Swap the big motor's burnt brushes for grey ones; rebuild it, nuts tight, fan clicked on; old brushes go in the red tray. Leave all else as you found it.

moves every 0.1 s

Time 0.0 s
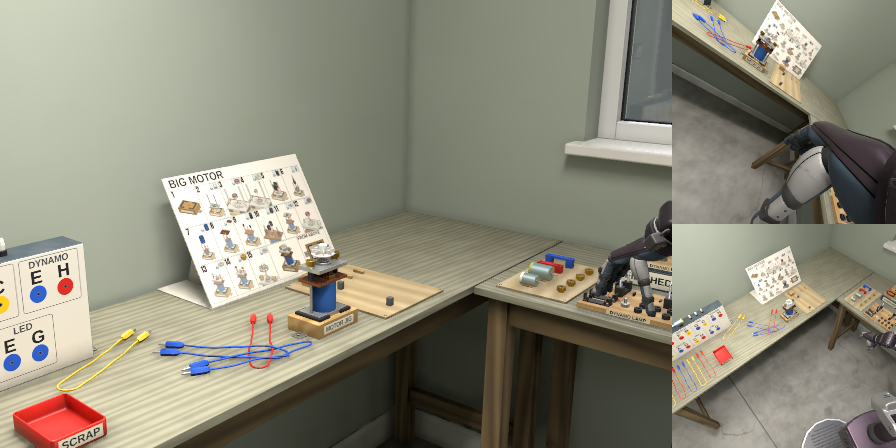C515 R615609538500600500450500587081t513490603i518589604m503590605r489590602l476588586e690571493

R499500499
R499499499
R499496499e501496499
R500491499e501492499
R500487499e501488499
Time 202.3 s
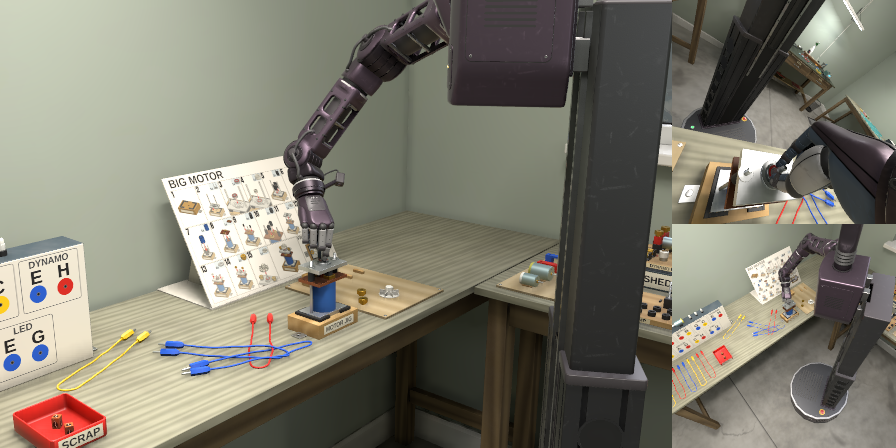C515 R492611606500600500530500405001t512529605i513549606m506536562r491534555l482533550e522515628

R501497500t501489500i499513500
R501492499t501487500i499515500
R500488498t500491500i499511499
R500486498t500498500i500501500
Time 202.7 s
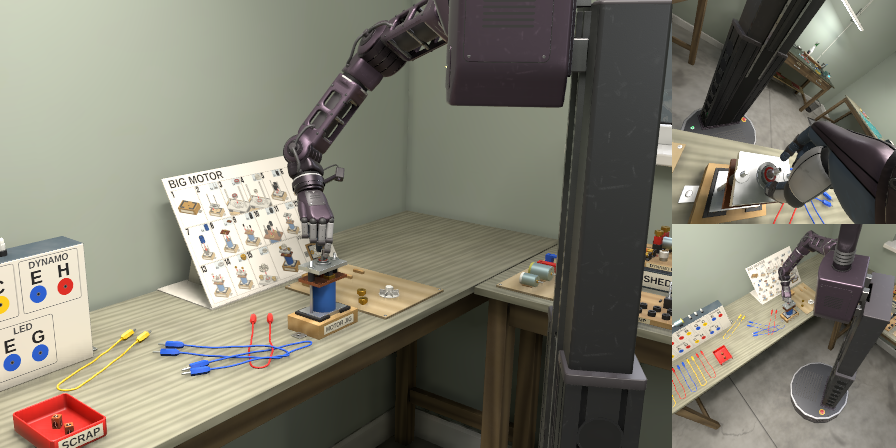C515 R492608607500600500530500405019t513518605i512562605m506536562r491534555l482533550e523513630

R501486499t500502500i501497500
R501486499
R501490499i500498500
R500495499
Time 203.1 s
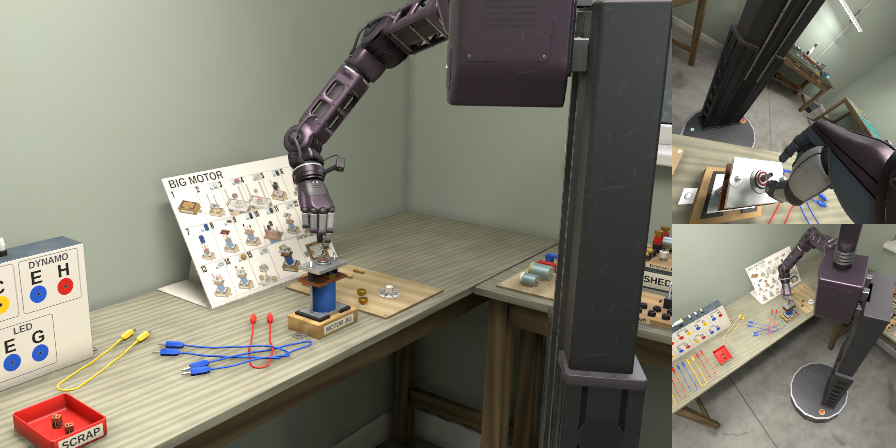C515 R492603607500600500530500405015t513520605i513559606m506536562r491534555l482533550e524509632

hold
hold
hold
R502495500500509500500
R503491502500520500500
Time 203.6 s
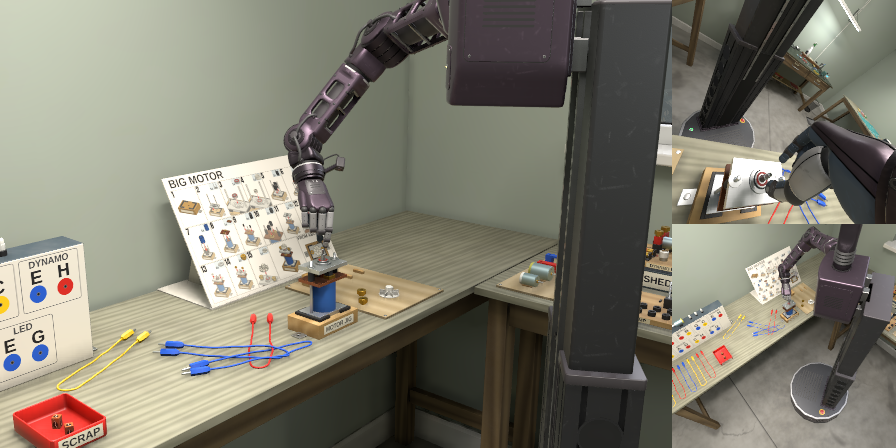C515 R492603606500600500529500404015t513520605i513559606m506536562r491534555l482533550e525508633

R504491504500528500500
R505494504500532500500
R505496504500534500500
R505497504500534500500
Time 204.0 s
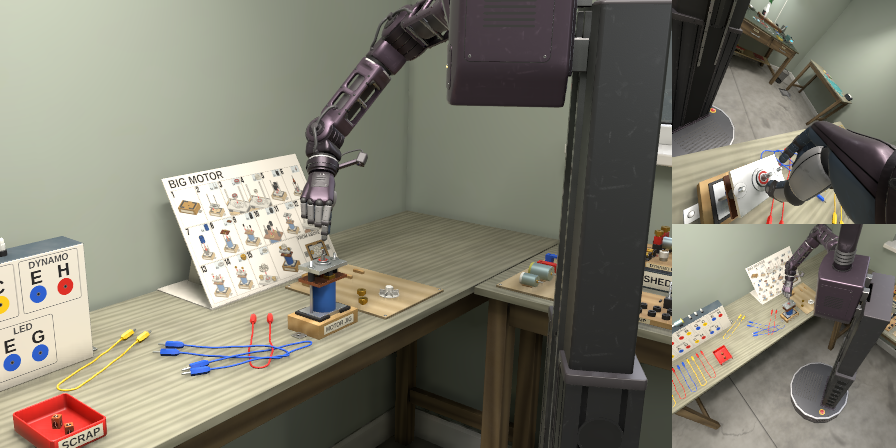C515 R494600609500600500483500401015t513520605i513559606m506536562r491534555l482533550e536505638

R505498505500535500500
R505499505500535500500
R505500505500534501500
R505500505500533501500
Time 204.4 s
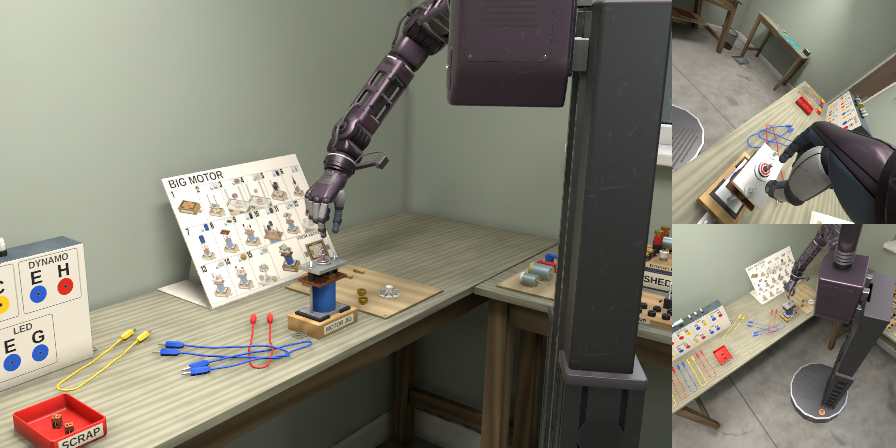C515 R496600611500600500438500422015t513520605i513559606m506536562r491534555l482533550e546503641

R505500505500534500500
R505501505500534500500
R505501506500534500500
R505502506500534500500
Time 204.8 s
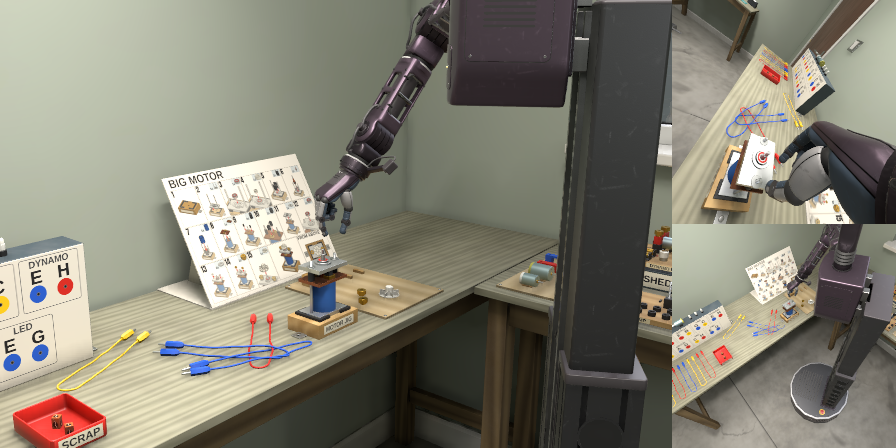C515 R498600614500600500408500460015t513520605i513559606m506536562r491534555l482533550e552502641

R506502507501534500500
R506503507501534500500
R507505508501535500500
R507507509500534500500
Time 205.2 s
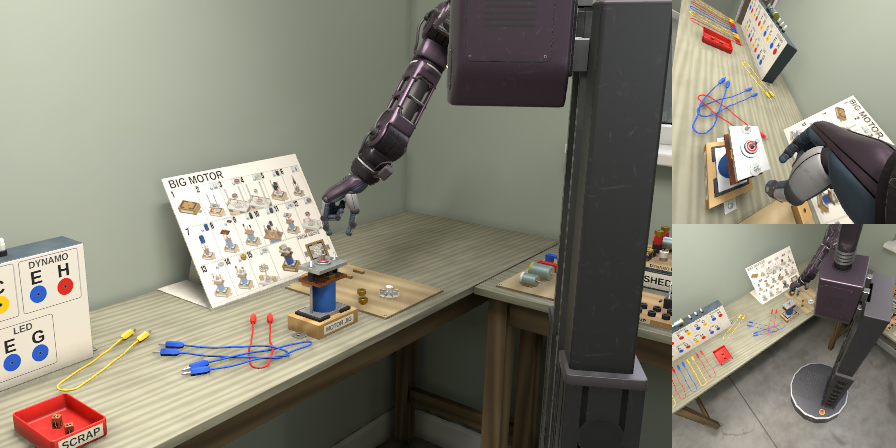C515 R501602617501600500400501508015t513520605i513559606m506536562r491534555l482533550e555504641

R509509511500534500500
R511512514501531500500
R515521519501523500500
R517530523501513501500
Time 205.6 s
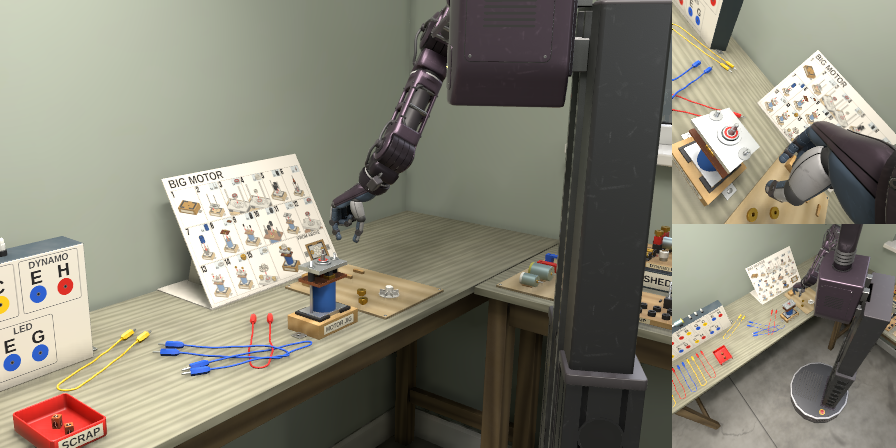C515 R506608623501600500413501549015t513520605i513559606m506536562r491534555l482533550e553509640

R518539523501506500500
R516546520500502500500
R512548514
R507544509
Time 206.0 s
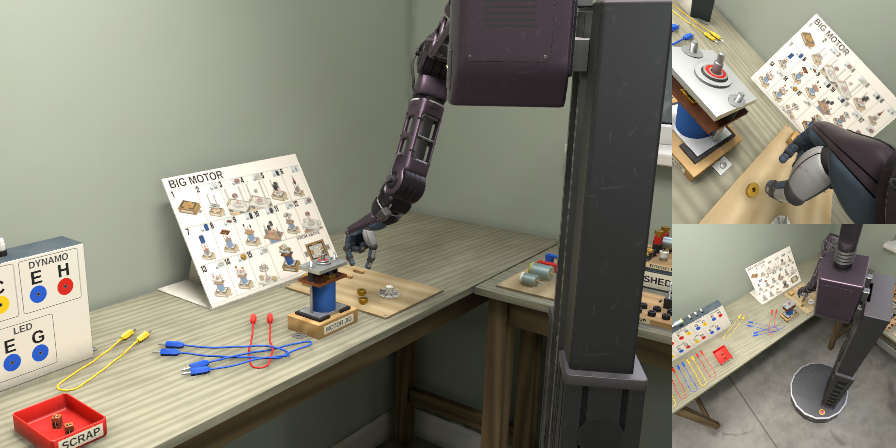C515 R512626632500600500416500554015t513520605i513559606m506536562r491534555l482533550e551520636

R504535504
R502525501
R501513499
R500504499
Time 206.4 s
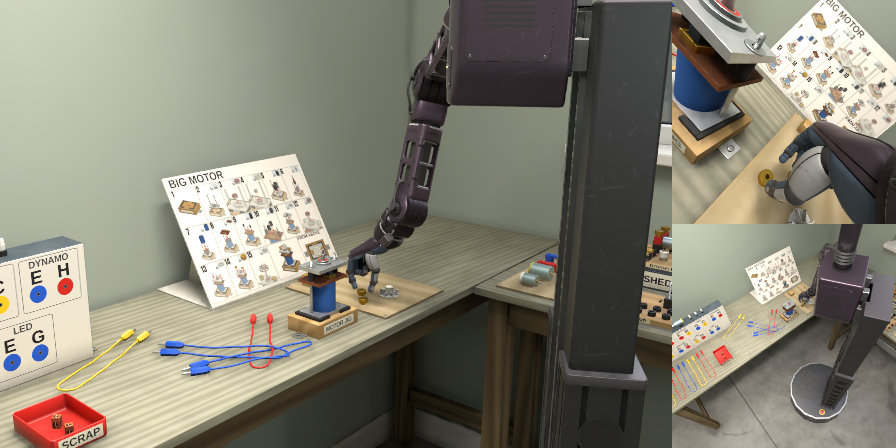C515 R513637633500600500416500554015t513520605i513559606m506536562r491534555l482533550e549529631

hold
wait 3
R499499500
hold
hold
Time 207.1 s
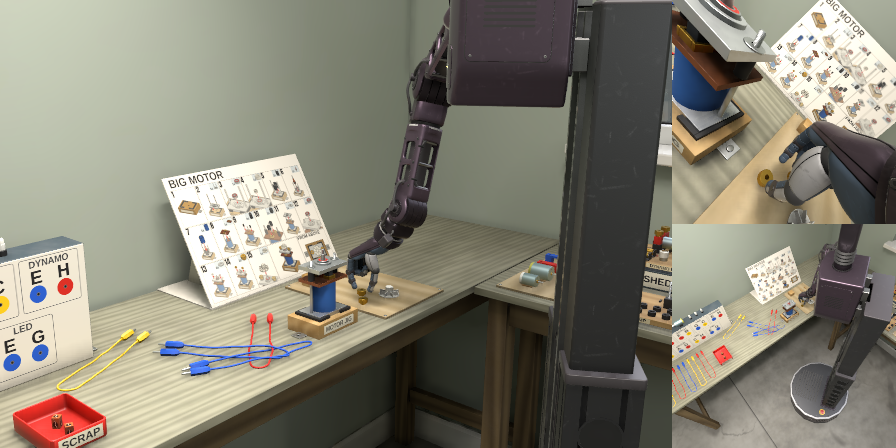C515 R513637634500600500416500554015t513520605i513559606m506536562r491534555l482533550e549529631

hold
R500506498
R501511498
R501513498
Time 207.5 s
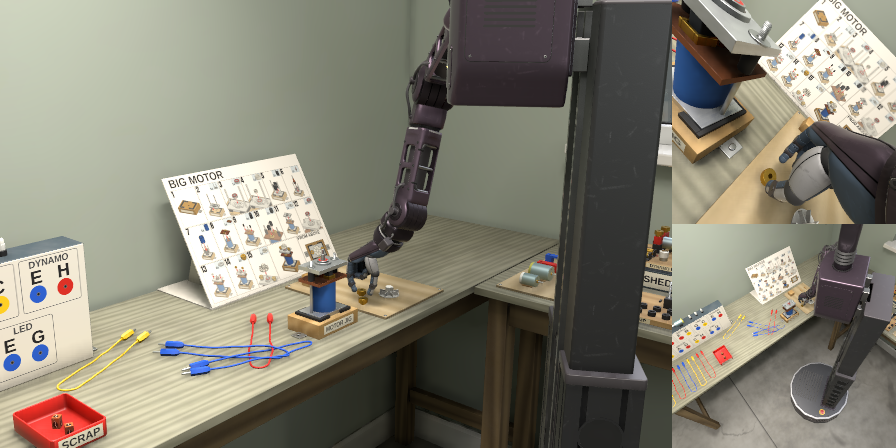C515 R513639633500600500416500554015t513520605i513559606m506536562r491534555l482533550e548531630

R500512499t500505500i500493500
R499510499
R500507499t500505500i501493500
R500504499t500501499i501497499
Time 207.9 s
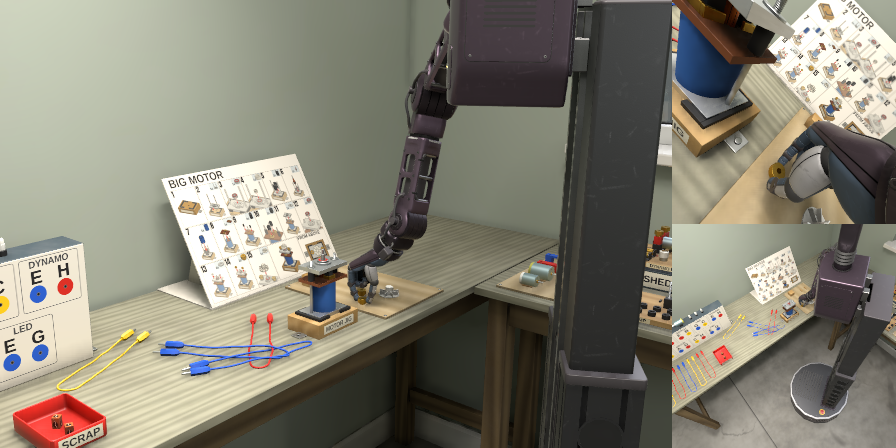C515 R513644633500600500416500554009t513524605i513554606m506536562r491534555l482533550e548535627

Rt500505498i501493498
Rt500510497i501490496m500500498r500500498l500500498
Rt501514496i502488496m500500497l501500498
Rr500500497l501500498
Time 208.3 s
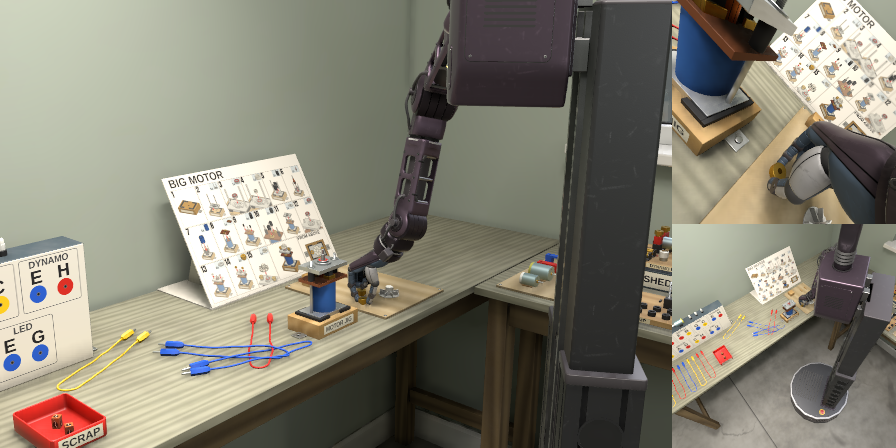C515 R513644633500600500416500554008t512524604i513551605m506537560r491534554l482533549e548536627

Rm500500497l501500498
Rr500500498
R500497499m500500497r500500498l500500498
R500492499
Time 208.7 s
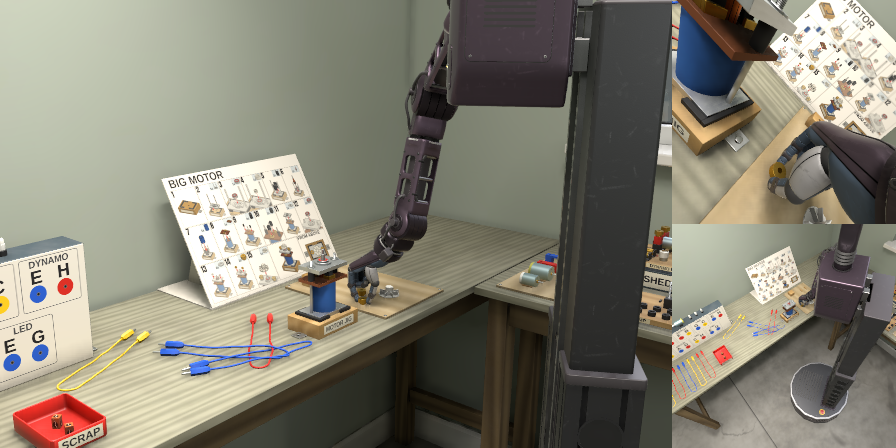C515 R513644633500600500416500554008t513524604i514552605m506537557r492534552l482533546e548535627

R499485499t502512497m500500497r500500498l500500498
R499477499
R498467497m500500498r500501498l500501498
R496456494
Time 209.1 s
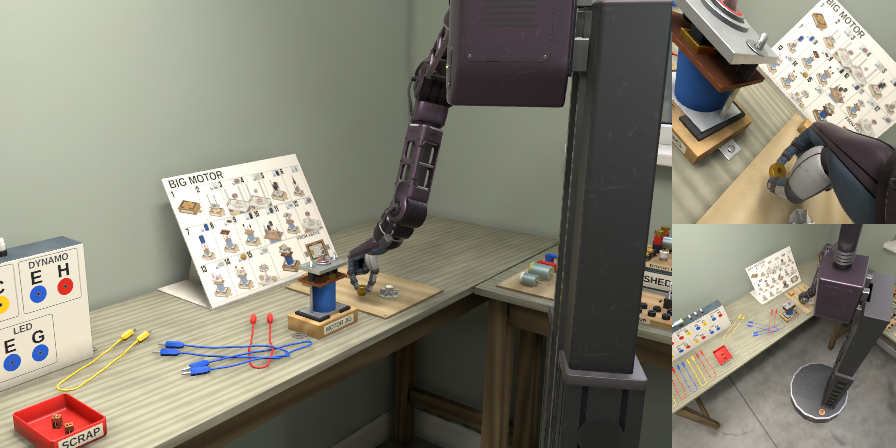C515 R513635633500600500416500554008t513524604i514552605m506537554r492534549l482533544e550528632

R492450489
R488448484m500501499r500501499l500501499
R484450479500497500500
R480453475500492500500
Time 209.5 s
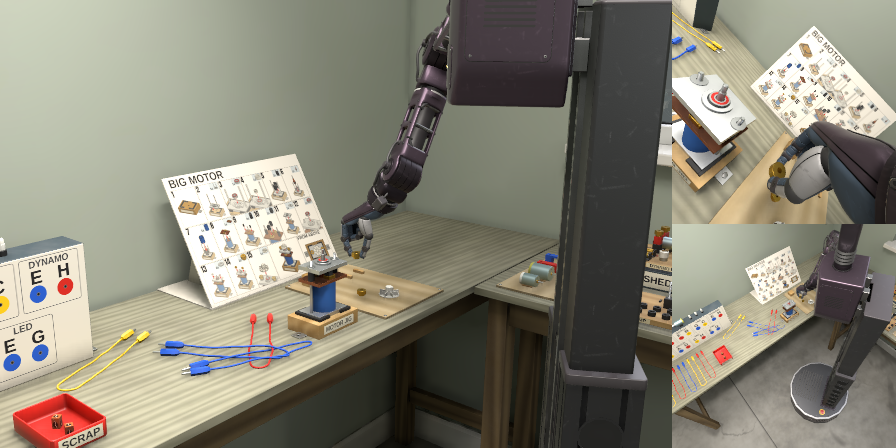C515 R509614627500600500415500553008t513524604i514552605m506537553r492535548l482535543e555513639

R479461474500480500500
R481472477500462500500t503513497r500501499
R485481481500449500500
R489487485499443500500
